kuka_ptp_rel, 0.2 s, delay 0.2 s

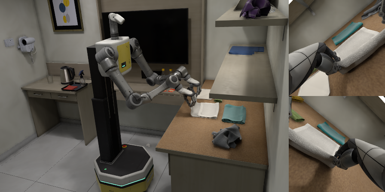R joints 33 14 -50 95 -2 -80 59, 652 -12 92, 11 0 -99, 99 3 11, 3, tips 18 49 133, 24 68 135, 6 67 136, -11 62 131. L joints 18 18 -21 105 4 -74 28, 653 218 89, 11 0 -99, -99 4 -11, 0, tips 17 -44 134, 28 -58 136, 5 -58 135, -12 -52 131. Torso joints 815. Base. Camera 1053 -1789 887, -37 85 -36, 92 37 -7

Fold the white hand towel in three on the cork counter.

R: PTP_REL {A1 1.66, A2 -0.17, A3 0.41, A4 -3.11, A5 1.11, A6 2.14, A7 -0.45}
R: GRIP(0.0)
L: PTP_REL {A1 1.91, A2 -0.05, A3 0.36, A4 -3.11, A5 1.10, A6 1.76, A7 -0.52}
